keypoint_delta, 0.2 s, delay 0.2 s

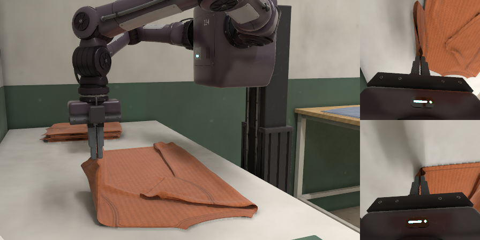R -310 271 1273, 1 100 0, 94 -1 34, 4. L -191 205 769, 0 100 0, 93 0 36, 3. Base. Camera 341, 0 16 99, 100 0 0

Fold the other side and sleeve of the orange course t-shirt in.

R521489507488499496496501499 L541474514497501499488499497
